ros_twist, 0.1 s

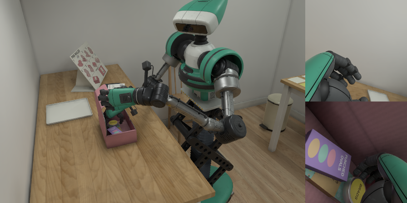R 513 -45 879, -1 -35 -94, 100 -1 -1, 63, tips 15 7 124, 21 86 125, 4 85 126, -13 83 122, -27 85 109. L 557 243 1212, 16 -95 -26, -99 -16 -1, 32, tips 15 -23 124, 21 -70 125, 4 -70 125, -13 -70 121, -27 -73 109. Base. Camera 685 1074 1605, -30 -83 -47, -94 35 -2

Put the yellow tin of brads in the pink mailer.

right_twist: {linear: {x: 0.000, y: 0.000, z: 0.000}, angular: {x: 0.00, y: 0.00, z: 0.00}}
right_gripper: {position: 0.065}
right_thumb: {thumb_x: 0.000, thumb_y: 0.000, thumb_z: 0.000}
right_index: {index_x: 0.000, index_y: -0.022, index_z: 0.001}
right_middle: {middle_x: 0.000, middle_y: 0.000, middle_z: 0.000}
right_ring: {ring_x: 0.000, ring_y: 0.000, ring_z: 0.000}
right_little: {little_x: 0.000, little_y: 0.000, little_z: 0.000}
left_twist: {linear: {x: 0.000, y: 0.000, z: 0.000}, angular: {x: 0.00, y: 0.00, z: 0.00}}
left_gripper: {position: 0.032}
left_thumb: {thumb_x: 0.000, thumb_y: 0.000, thumb_z: 0.000}
left_index: {index_x: 0.000, index_y: 0.000, index_z: 0.000}
left_middle: {middle_x: 0.000, middle_y: 0.000, middle_z: 0.000}
left_ring: {ring_x: 0.000, ring_y: 0.000, ring_z: 0.000}
left_little: {little_x: 0.000, little_y: 0.000, little_z: 0.000}
cmd_vel: {linear: {x: 0.000, y: 0.000}, angular: {z: 0.00}}
